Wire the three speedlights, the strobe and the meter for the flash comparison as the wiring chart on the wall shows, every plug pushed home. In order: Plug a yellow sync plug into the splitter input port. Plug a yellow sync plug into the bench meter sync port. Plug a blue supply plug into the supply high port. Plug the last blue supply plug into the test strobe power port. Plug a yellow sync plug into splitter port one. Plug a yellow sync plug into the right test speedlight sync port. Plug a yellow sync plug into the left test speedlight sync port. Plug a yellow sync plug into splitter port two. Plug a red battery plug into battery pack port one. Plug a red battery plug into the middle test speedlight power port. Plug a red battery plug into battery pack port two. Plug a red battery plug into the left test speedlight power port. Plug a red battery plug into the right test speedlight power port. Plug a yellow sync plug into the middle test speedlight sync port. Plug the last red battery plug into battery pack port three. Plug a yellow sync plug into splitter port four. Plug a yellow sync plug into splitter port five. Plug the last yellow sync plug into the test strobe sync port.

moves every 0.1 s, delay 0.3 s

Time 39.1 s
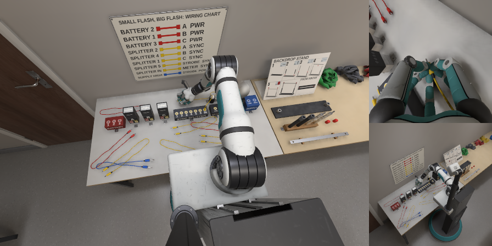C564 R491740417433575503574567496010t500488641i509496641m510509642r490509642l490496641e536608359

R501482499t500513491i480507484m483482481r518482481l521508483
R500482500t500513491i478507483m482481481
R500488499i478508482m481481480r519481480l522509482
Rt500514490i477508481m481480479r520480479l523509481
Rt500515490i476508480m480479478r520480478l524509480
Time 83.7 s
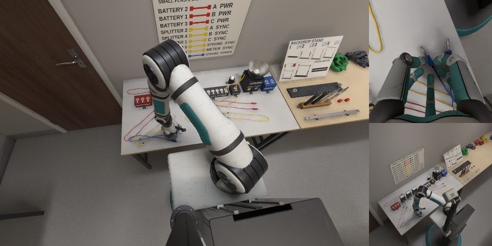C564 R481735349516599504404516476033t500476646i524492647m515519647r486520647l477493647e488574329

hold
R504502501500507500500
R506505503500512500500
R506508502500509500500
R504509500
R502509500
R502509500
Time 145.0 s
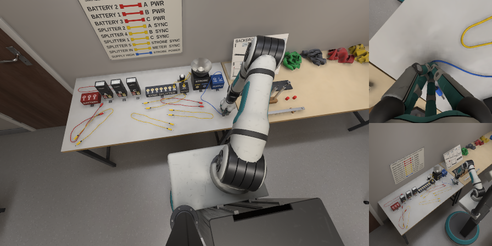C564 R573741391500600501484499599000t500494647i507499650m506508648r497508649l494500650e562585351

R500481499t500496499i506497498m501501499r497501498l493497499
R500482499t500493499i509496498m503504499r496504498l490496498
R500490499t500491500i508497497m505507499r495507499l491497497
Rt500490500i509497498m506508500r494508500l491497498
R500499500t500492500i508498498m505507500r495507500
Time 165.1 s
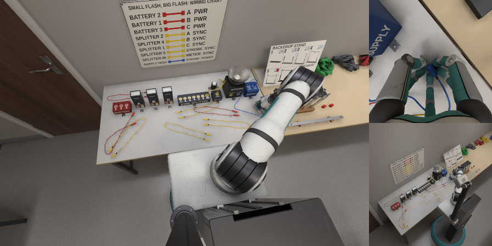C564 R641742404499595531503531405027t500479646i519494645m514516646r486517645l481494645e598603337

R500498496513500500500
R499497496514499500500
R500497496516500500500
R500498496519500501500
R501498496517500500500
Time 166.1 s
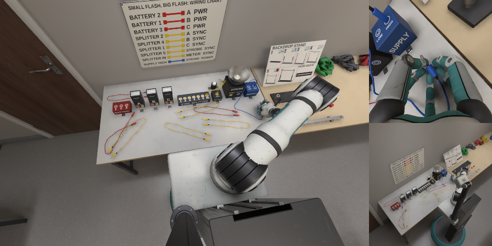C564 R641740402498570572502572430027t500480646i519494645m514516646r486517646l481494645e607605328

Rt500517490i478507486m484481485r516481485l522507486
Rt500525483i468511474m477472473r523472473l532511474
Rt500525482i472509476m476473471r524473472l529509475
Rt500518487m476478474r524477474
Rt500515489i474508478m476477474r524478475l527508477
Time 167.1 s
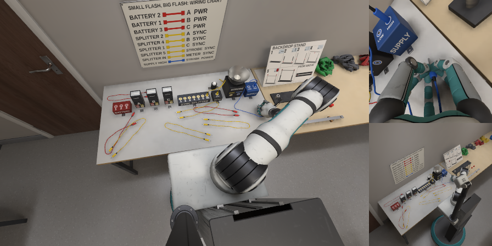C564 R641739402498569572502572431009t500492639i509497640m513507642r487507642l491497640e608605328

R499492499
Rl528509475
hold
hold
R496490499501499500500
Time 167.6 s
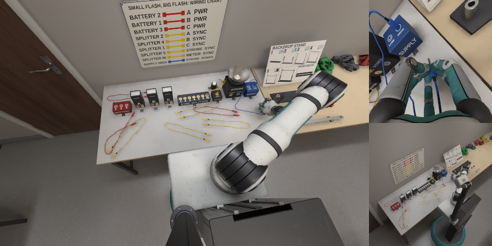C564 R641732402498569572502572431009t500493640i509497640m513507642r487507642l491497641e607598327

R492482500503499500500
R485474502506499501500
R476473503508497502500
R468476504510496502500
R463484505511496502500
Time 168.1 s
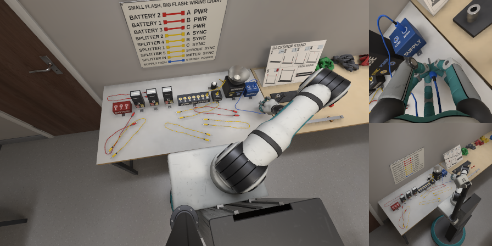C564 R639728403497567574502574433009t500493640i509497640m513507642r487507642l491497641e606595327

R461494506511497502500
R461502508511497502500
R462510508511497502500
R464517509511496501500
R470524510509497500500
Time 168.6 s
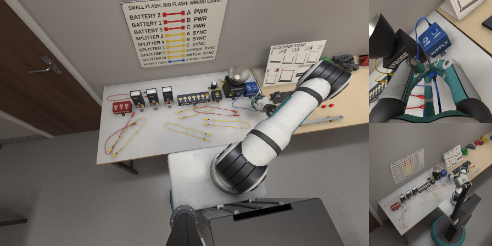C564 R621719406491552585503585448009t500493640i509497640m513507642r487507642l491497641e602590329

R476528511508498499500
R484525510505499499500
R491518508503499499500
R497508505
R499503501
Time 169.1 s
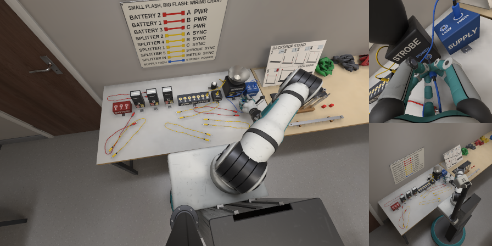C564 R605730412486538592505593463009t500493640i509497640m513507642r487507642l491497641e599606337

hold
hold
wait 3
R499499502
R498499505501500500500
R498499506
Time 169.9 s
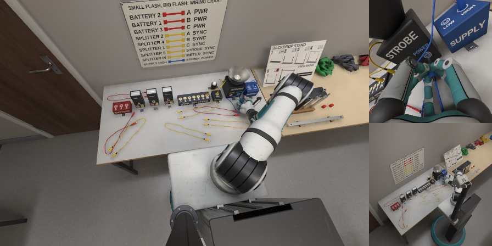C564 R604734414485536592506593464009t500493640i509497640m513507642r487507642l491497641e598612338

R499499504
R499498503
R498498503
R498498504
R499499504
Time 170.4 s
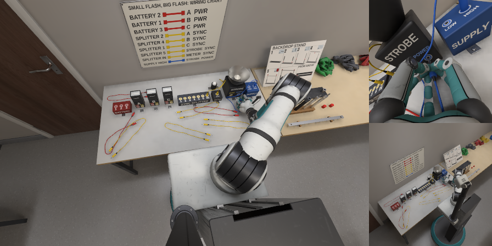C564 R604734417485536592506593465009t500493640i509497640m513507642r487507642l491497641e597613339

hold
R499499500
hold
hold
R499499502
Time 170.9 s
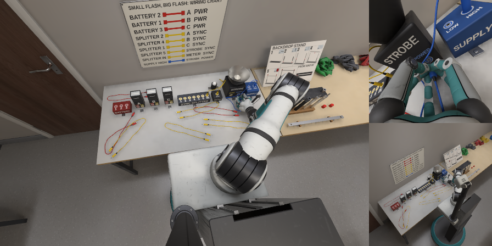C564 R603734419485535592506593465009t500493640i509497640m513507643r487507642l491497641e596613340

R498499505
R498499507
R498499508
R498499509
R498500509
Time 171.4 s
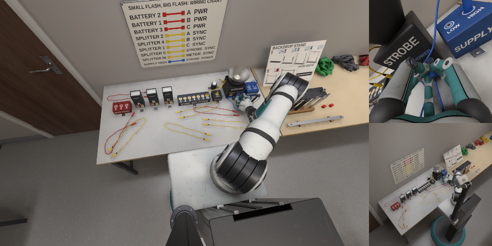C564 R603734420485536592506593465009t500493640i509497640m513507643r487507642l491497641e595613341

R498499510
R497500512
R497500514
R497500514
R497500513
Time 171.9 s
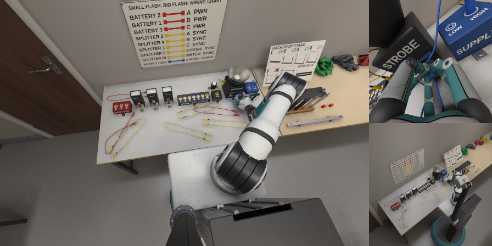C564 R603734423485536592505593465008t500493639i509497640m513507642r487507642l491497641e594614342

R497500512
hold
hold
R498500507
R499500502
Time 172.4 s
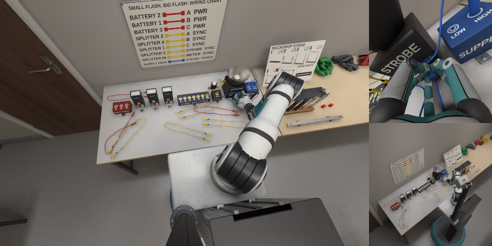C563 R602734426486536592505593464008t500493639i509498640m513507642r487507642l491497641e593614344

R499500499
R499500498
R499500498t500516488
hold
hold
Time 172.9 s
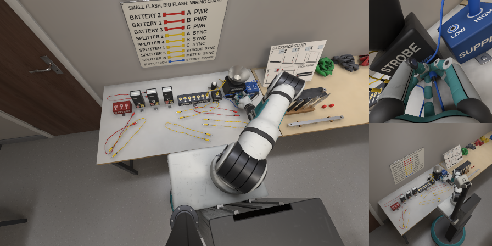C564 R602734425486536592506593465008t500493640i509497640m513507642r487507642l491497641e593614342

R498500501i472509476
R498500504i473509477m476477473l528509476
Rt500509493i481506485m481483482r519484482l520507484
Rt500495502i498501499m492498497r508498497l502501499
Rt500485506i512496505m500510503r499510503l488496505
Rt500485506i514496506m502513504r498513505l486496506
Rm501514504r499514504
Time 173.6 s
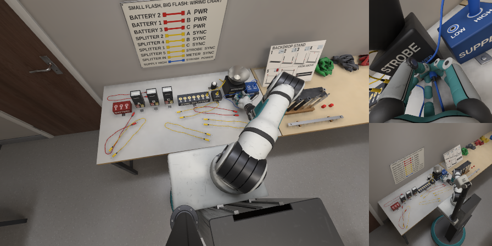C564 R602734425486536592506593465009t500492640i509497640m513507643r487507642l491497641e593615343

Rt500487506i507498503l492498503
Rt500486506i506498503m500502501r500502501l493498503
Rt500485507i506498503m500499500r500499500l492497503
R499497504t500483507i506497503
R499496504t500482508i506497503l493497503
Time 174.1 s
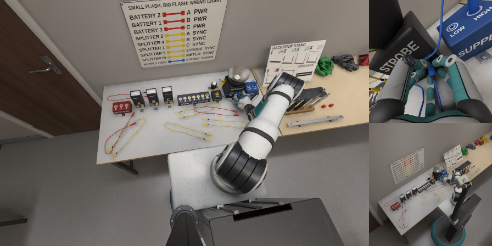C564 R602735425486536592505593465029t500484642i519494645m514521647r485521647l481494645e593615343

R499496503t500481507m500499499
Rt500481507
R500496504t500481507i503498501m500499500r501499500
R500496503t500480507l499498501
R500496500t500480507i501499500
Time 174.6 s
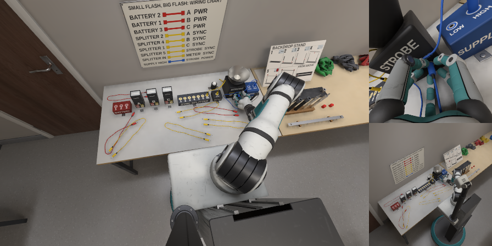C564 R602735424486536592505593464030t500482644i523493647m514520647r485520647l476493647e593615342

R501496496t500480506i498501499l503501499
R501497492t500482505i497502498l504502498
R502497489t500485504i498501499m501501500r499501500l502502499
R502497485t500489501i502500499m502503500r498503500l498500499
R503498483t500503498
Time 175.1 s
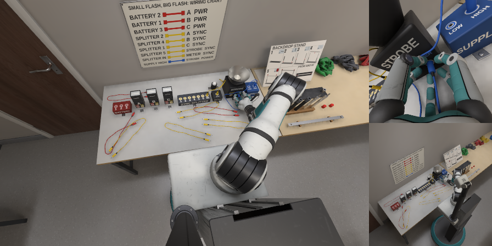C564 R602735422485536592505593465034t500472648i526491648m514519647r486519647l474491648e594614341

R501499488t500512496
R500499495t500513496
Rr499501500
hold
hold
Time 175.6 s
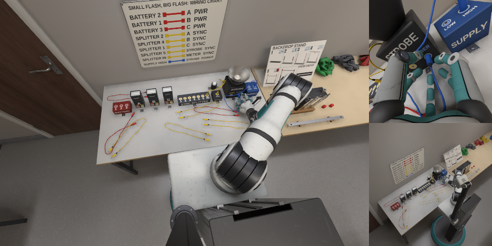C564 R604734415486536592506593465044t500464649i526492646m516522647r484522647l474492646e597613339

R500487494t500501500
R500475489500500501500
R494465484497496502500
R483465482494492504500t500502500i499500500m499498500r501498500l501500500
R468474483489485506500t500505500i496501500m497496500r503496500l505501500
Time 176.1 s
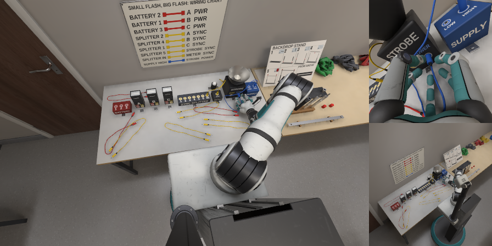C564 R604733414485536592506593465040t500471647i527492646m516522647r483523647l474492646e598611338

R454487484484479506500
R447495485482476504500t500501500i499500500m498498499r502498499l501501500
R444499486482475501500t500505498i494502498m496494497r504494497l506502497
R444500487482475497500t500501500i498500500m499500500r501499500l501501500
R444501487483475494500m501501501
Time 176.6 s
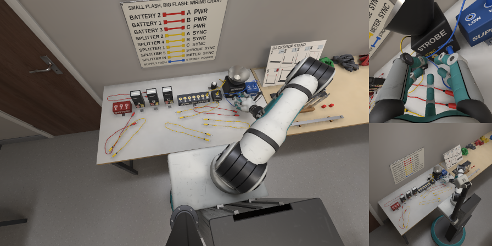C564 R591719406465547581507587452033t500476647i524492646m514519647r485520647l477492647e596591336

R445502488484474490500i501500501
R446503489486474488500r499501500
R447504490488474486500
R447505490490474485500
R447505489493474484500
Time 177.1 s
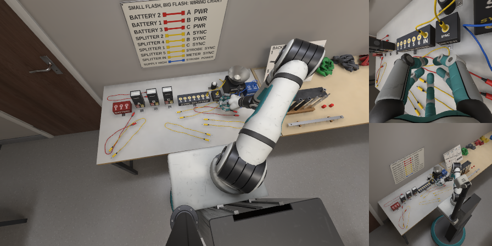C564 R561720398442571541538567437029t500478647i522493646m513518647r487518647l478493646e580580342

R448506489495475483500
R448507489498475483500
R448508489500475483500
R448509488502474484500
R447510488505474485500
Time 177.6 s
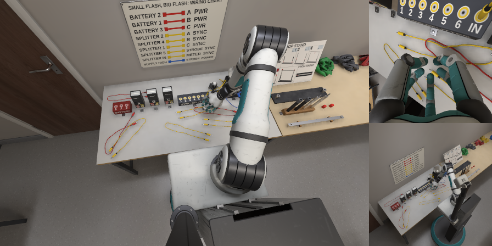C564 R534724391456590502580541456030t500477647i522493646m514518647r486518646l478493647e554575348

R447513488507475486500
R450516488508476488500
R464514491506483492500
R480509494504491496500
R493503497
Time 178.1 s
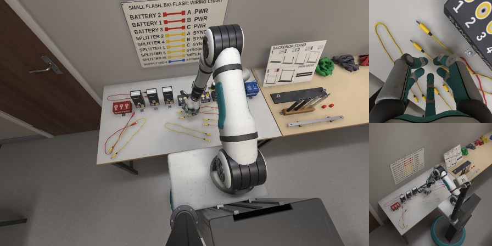C564 R507730385486599494599514501030t500477647i522493646m514518647r486518646l478493647e525575348

hold
hold
hold
hold
R502500499
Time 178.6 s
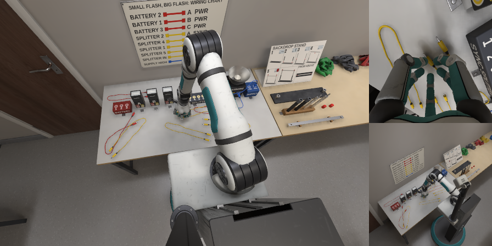C564 R496735383495600499598506518030t500477647i522493646m514518647r486518646l478493647e513578346

hold
hold
R502499500
hold
R501499499
hold
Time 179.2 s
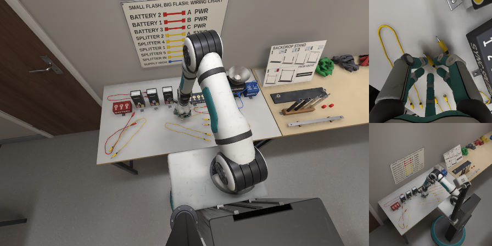C564 R496735383494600499598506518030t500477647i522493646m514518647r486518646l478493647e514578347

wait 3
R499506498
R497513497
R498514497
R500510498
R500507499
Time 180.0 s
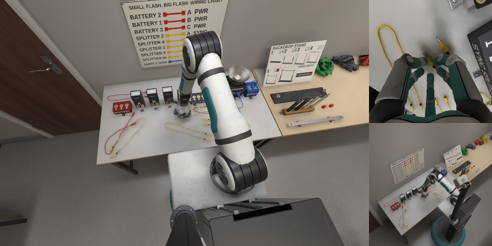C564 R496736383494600499598506518030t500477647i522493646m514518647r486518646l478493647e513579347

R499506499t500502500i499500500m499499500r501499500l502500500
R499503499t500501500r501500500l501500500
R500501499500500501500t500502499i498500499m498498499r501499499l502500499
R501500499499500505500i498501499m498498499r501498499l502501499
R503499499498500509500
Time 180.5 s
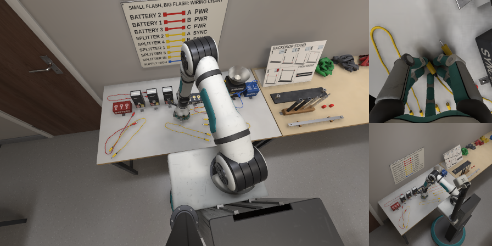C564 R495742382494600499598506518029t500478646i522493647m513518647r487518646l479493647e512584349

R503498500498500511500
R504498500498500513500
R504498500497500517500t500501500
R504498500497500520500
R505498500497500522500
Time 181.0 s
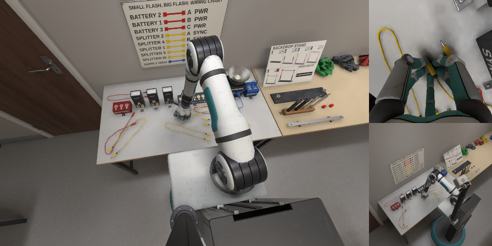C564 R495742382481598496597519518026t500479646i520494646m512516646r487517646l481494646e516584350

R505498501496500523500
R505498501496500524500
R505498500497500521500
R504498499498500512500
hold
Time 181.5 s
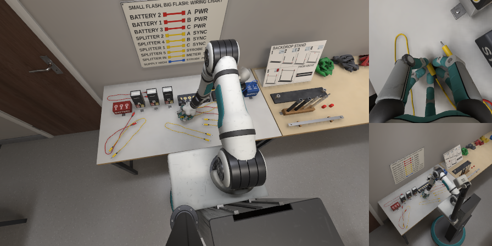C564 R495741382447584490583554515025t500479646i520494646m512516646r487517646l481494646e531590355

hold
hold
hold
Rt500505498i493502497m496494497r504495497l507502497
Rt500515492i480506488m488483487r513483488l520506488
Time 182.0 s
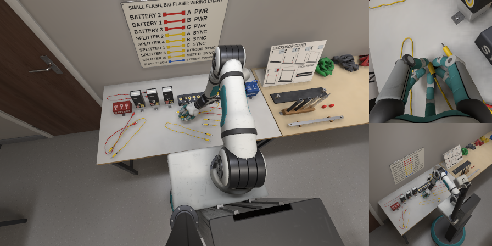C564 R496740382435575488574566513025t500480646i520494646m512516646r488516645l481494646e538596357

Rt500519489i475508483m484478482r516479483l525508483
Ri480506486m485482484r515483485
Rm484484485r515484486l518507487
Rt500513492i482507487m484483484r515484485l519507486
R500497500t500513491i481507485m483483483r516483484l520507485
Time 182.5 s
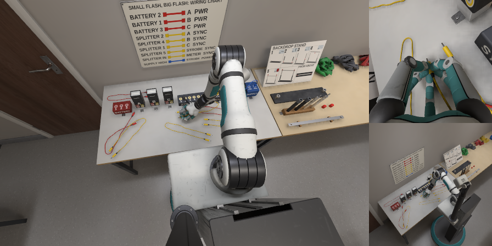C564 R496740382435575488574566513009t500488642i510496641m509509642r491509642l490496641e538596357

R500491499t500514490i480508484m483482482r517482483l521508484
R501485499i479508483m482481481r517482482l521508483
R501481499t500515489i478508482m481481480r518481481l522508482
R501483499m481480479r518480480l523509481
R500490500t500516489i476509481m480479478r519480479
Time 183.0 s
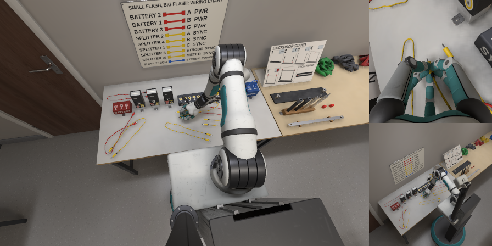C564 R496738382435575488574566513009t500489642i510497641m509509642r491509642l490497641e538595357

Rt500516488i476509479m479479477r519479478l524509479
Rt500517488i475509479r520479477l525509479
Rt500517487i474509477m478478475r521478476l526510477
R502496499
R503487499501500500500t500518486i473510475m477477473r522477474l527510475
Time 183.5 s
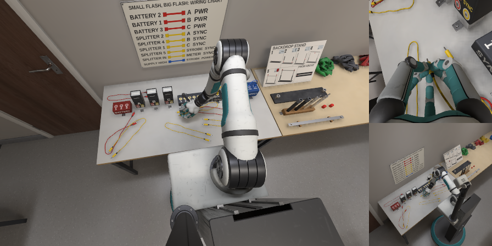C564 R496733382435575488574566513008t500489642i509497641m509509642r491509642l490497641e538589356

R507475501502501500500
R514464502502504501500
R521457503502505501500
R525456504503506501500t500516489r522477473l526511477
R527457505504507501500
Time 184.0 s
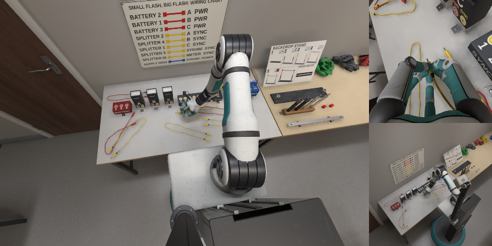C564 R497728382435575490574566514008t500490641i509497641m509509642r491509642l490497641e539584354

R527457506504507501500
R527456506504506501500
R526456506505506500500m477477472r523477473l527511476
R525456506506506500500
R523455506506505500500
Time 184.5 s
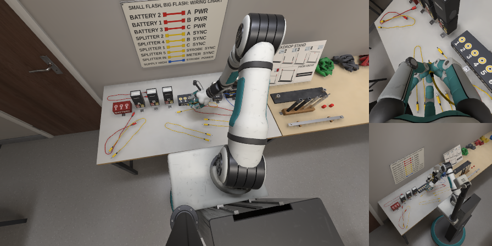C564 R511702386433574504574567509007t500491641i509497640m509509642r491509642l491497641e548565343

R522455506507505500500
R521454505508505500500t500515489m476476472r524477472
R520454505508504499500
R519453505509503499500
R517453505509503499500
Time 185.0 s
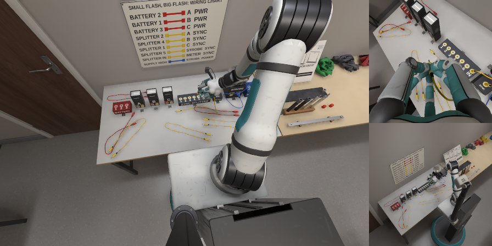C564 R523681390434573518575566509007t500491641i509497640m509509642r491509642l491497641e553548327

R516452505510503499500m475477471r524477471
R514451505510503498500
R513451505510502498500
R511451504510502498500
R511450503511501497500
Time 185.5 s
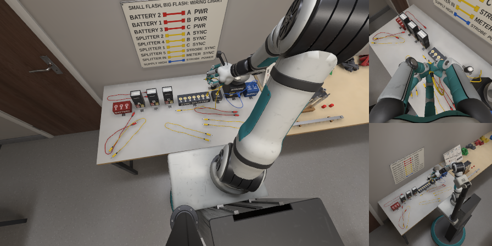C564 R533653394438569536577562515007t500491641i509498640m509508642r491509642l491497641e552535308

R509450503511501497500t500514490m475477470r525477470
R507450503511501497500
R506450502511501497500
R505449501512500497500
R504449501512500497500
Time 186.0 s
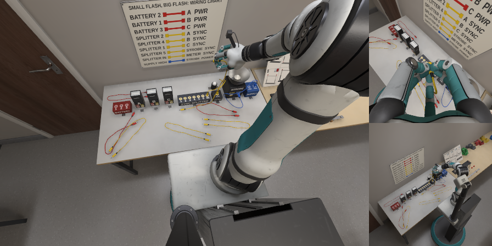C564 R539629397442565550581555523007t500491641i509498640m509508642r491509642l491497641e547529288

R503449501511499496500t500519485i472508476m479475472r521475473l529509474
R502449501511499496500
R501450501511499496500
R500450500511499496500
R499449500511499497500
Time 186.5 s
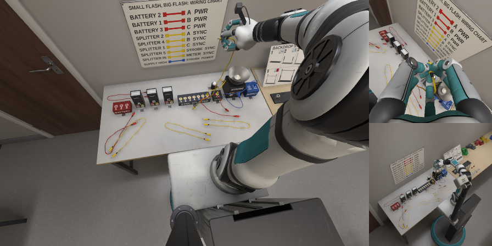C564 R541602398446556562584543533006t500491641i509498640m509508642r491509642l491497641e541527272

R498452500511499497500
R498462499509499497500
R499474499506499498500
R500487500
R501496500
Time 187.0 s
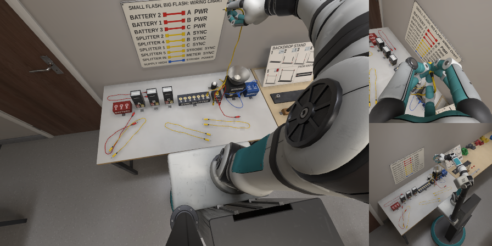C564 R540573399449546573586528543007t500491641i509497640m509508642r491508642l491497641e536528261

hold
hold
hold
hold
R501500500
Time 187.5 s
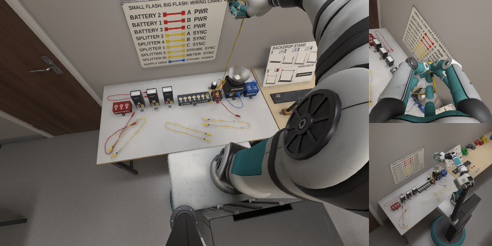C564 R540569399449544574586526544007t500491641i509497640m509508642r491508642l491497641e536528258

hold
R501500500
hold
hold
hold
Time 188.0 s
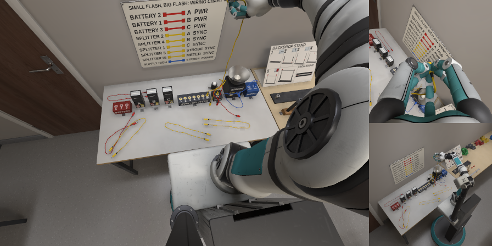C564 R540569399449544574586526544007t500491641i509497640m509508642r491508642l491497641e536528259

hold
hold
hold
hold
hold
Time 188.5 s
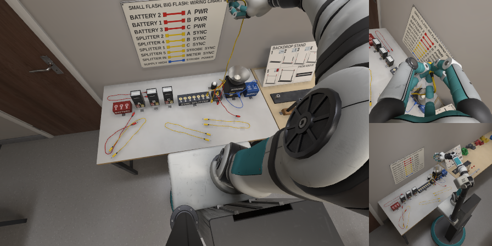C564 R540569399449544574586526544007t500491641i509497640m509508642r491508642l491497641e536528259

hold
hold
hold
hold
hold
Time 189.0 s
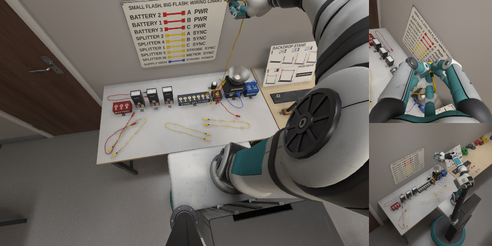C564 R540569399449544574586526544007t500491641i509497640m509508642r491508642l491497641e536528259

hold
hold
hold
hold
hold
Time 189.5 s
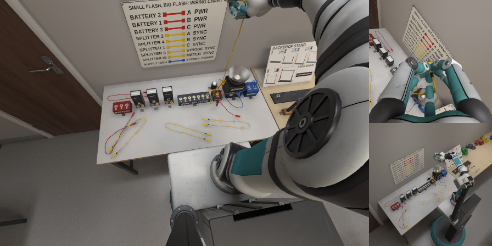C564 R540569399449544574586526544007t500491641i509497640m509508642r491508642l491497641e536528259

hold
hold
hold
hold
hold
